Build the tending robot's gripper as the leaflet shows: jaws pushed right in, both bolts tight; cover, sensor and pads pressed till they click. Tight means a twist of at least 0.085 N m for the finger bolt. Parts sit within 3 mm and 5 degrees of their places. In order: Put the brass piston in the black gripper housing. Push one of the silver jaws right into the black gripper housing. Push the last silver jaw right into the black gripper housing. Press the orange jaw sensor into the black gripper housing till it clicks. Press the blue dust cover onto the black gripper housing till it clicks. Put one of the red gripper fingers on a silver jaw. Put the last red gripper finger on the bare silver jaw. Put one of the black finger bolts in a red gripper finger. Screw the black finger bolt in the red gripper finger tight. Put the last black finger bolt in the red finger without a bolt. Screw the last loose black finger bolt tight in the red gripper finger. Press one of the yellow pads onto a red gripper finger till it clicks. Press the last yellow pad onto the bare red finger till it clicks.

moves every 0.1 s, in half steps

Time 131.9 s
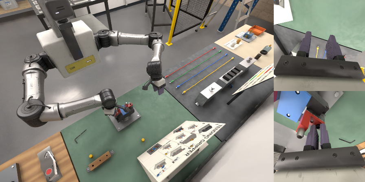C554 R462690341500600500479500402009e385635314 L535673371523595477450532580038e532639463

R505502512500624500500
R508502511500618500514
R506502505500582500504
hold
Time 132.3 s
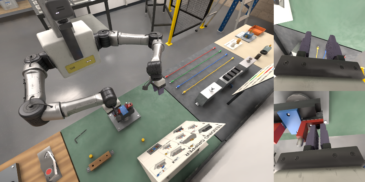C554 R463689343500600500422500437012e386635315 L535673371523595477450532580038e532639463

R497502496500466500500
R495500493500410500500
R495498488500380500500
R496498487500376500500
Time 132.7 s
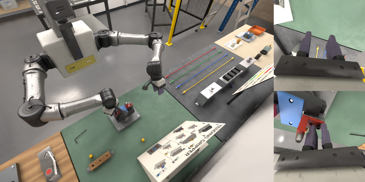C554 R462690341500600500472500404013e385636314 L535673371523595477450532580038e532639463

R498500487500376500500
R499500488500376500500
R504500488500376500500e502496501
R506500488500376500500
